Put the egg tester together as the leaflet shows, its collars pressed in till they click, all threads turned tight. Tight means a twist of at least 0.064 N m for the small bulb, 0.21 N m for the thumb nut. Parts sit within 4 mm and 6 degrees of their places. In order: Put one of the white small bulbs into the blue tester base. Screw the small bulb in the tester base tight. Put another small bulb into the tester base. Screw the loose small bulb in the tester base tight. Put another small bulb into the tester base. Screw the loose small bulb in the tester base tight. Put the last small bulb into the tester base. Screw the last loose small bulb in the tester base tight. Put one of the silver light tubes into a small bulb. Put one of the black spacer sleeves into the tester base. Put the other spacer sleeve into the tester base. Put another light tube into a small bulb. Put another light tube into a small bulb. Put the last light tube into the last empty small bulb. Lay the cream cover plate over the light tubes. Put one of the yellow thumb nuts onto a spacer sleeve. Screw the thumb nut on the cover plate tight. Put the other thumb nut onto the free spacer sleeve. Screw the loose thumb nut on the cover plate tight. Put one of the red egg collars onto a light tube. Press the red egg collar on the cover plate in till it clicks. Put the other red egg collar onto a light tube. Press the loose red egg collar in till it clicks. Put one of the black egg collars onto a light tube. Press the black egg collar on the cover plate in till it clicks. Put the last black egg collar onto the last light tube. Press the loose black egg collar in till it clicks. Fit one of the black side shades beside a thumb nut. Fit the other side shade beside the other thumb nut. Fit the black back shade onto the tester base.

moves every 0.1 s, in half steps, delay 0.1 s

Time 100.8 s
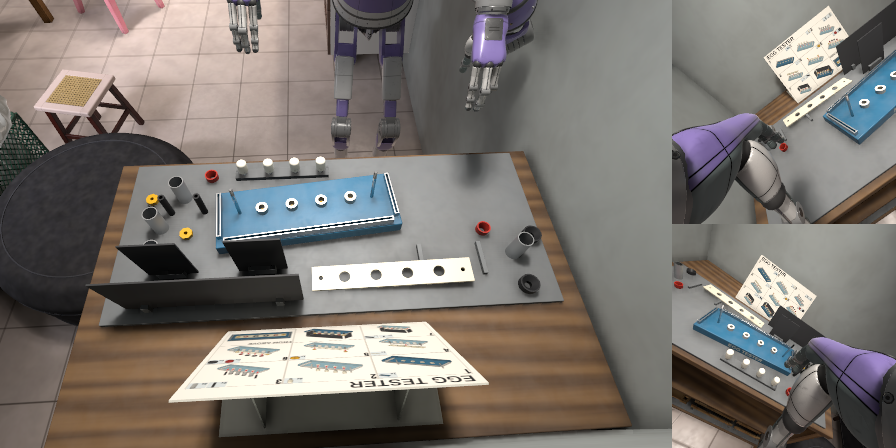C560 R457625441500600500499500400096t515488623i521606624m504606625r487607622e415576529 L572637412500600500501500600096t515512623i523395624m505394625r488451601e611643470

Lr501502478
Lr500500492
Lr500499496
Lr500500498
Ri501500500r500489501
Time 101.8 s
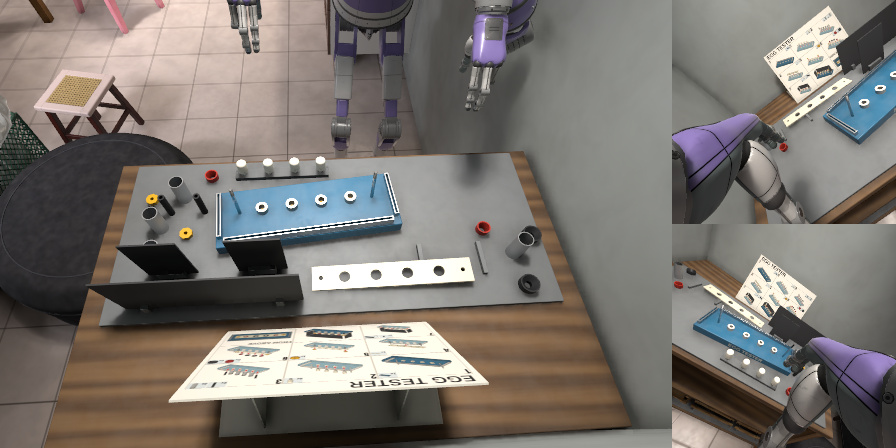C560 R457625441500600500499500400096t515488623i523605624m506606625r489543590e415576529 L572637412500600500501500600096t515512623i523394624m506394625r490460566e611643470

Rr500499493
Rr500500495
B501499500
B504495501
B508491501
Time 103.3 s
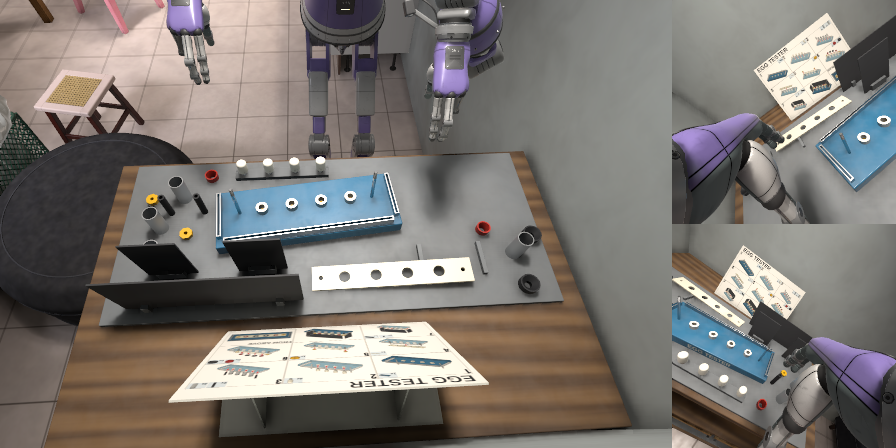C560 R432625415500600500502500400096t515488623i523606624m506606625r490540566e390576504 L549637389500600500498500600096t515512623i523394624m506394625r490460566e588643449

B533463506
B532463505
B531464505
B530466505
B528468505
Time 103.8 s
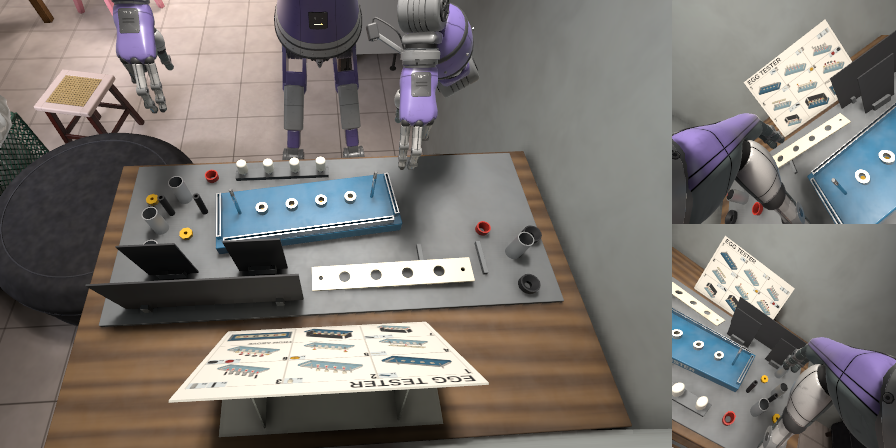C560 R415625395500600500504500400096t515488623i523606624m506606625r490540566e371576483 L532637372500600500496500600096t515512623i523394624m506394625r490460566e570643433

B525471504
B522475504
B519479503
B516482502
B512486502
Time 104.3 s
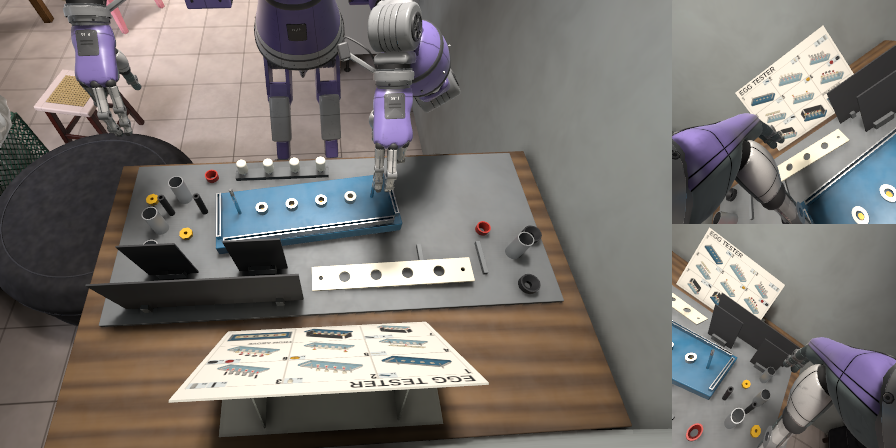C560 R403625381500600500506500400096t515488623i523606624m506606625r490540566e358576468 L521637360500600500494500600096t515512623i523394624m506394625r490460566e557643420

B507492501
B503496501
hold
hold
hold
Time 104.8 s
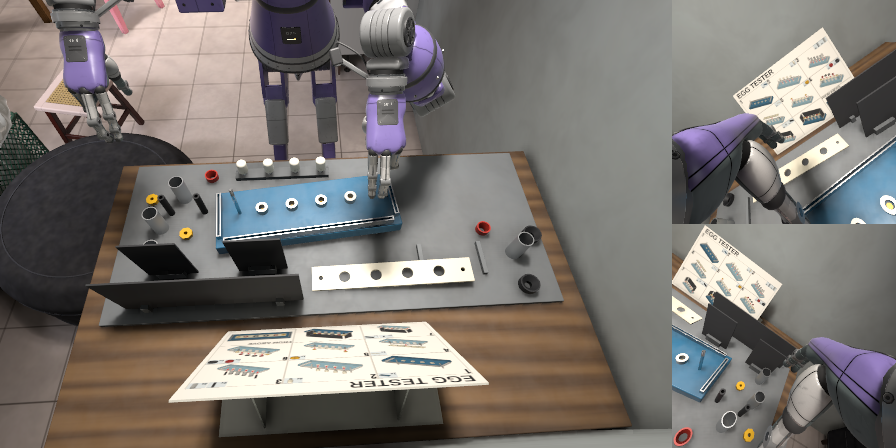C560 R401625378500600500506500400096t515488623i523606624m506606625r490540566e354576463 L518637357500600500494500600096t515512623i523394624m506394625r490460566e553643417

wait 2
R496500500
R489500500499504498500
R480500499499506496500
R472500500498508494500e487524516
R466504500497508493500e485530518
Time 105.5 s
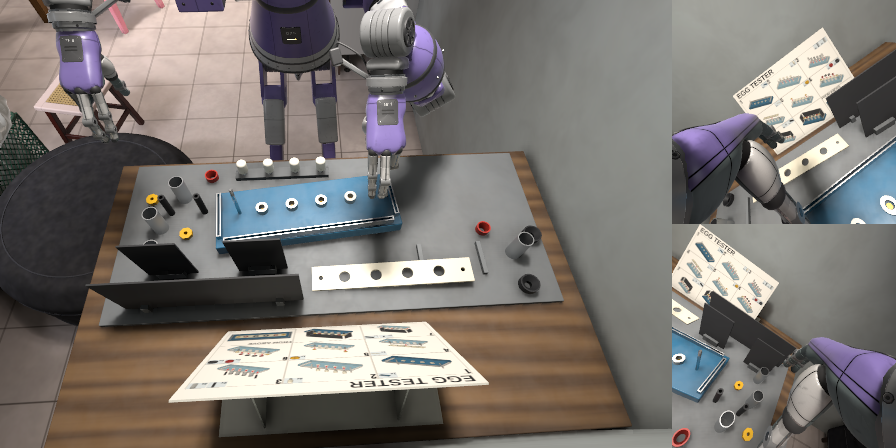C560 R398625378501600499504499400096t515488623i523606624m506606625r490540566e353578464 L518637357500600500494500600096t515512623i523394624m506394625r490460566e553643417

R463506499497510491500
R463512497498510490500
R466518496500510487500
R472522493500508487500e482560504
R479526491500504487500e485568495
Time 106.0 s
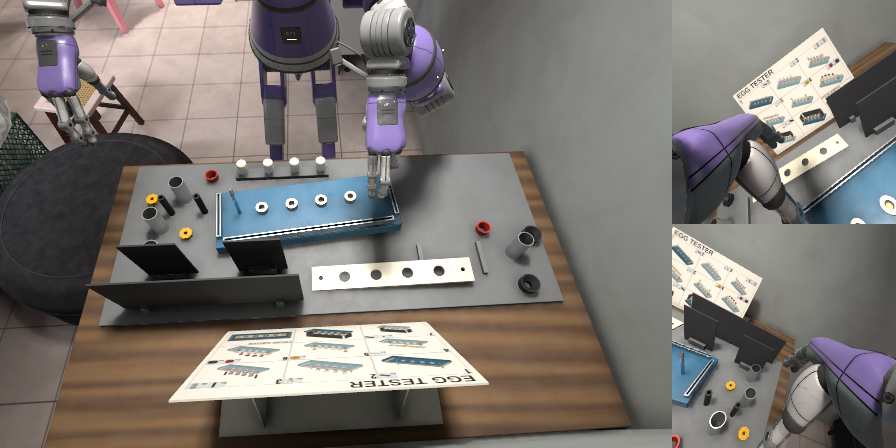C560 R389627378511599497495498400096t515488623i523606624m506606625r490540566e348590469 L518637357500600500494500600096t515512623i523394624m506394625r490460566e553643417

R493530488501502487500e489568487
R508532480501498487500e493568475
R521530475502494489500
R534528472501490491500e503562452
R548524467502488495500e511550443 Le500498500
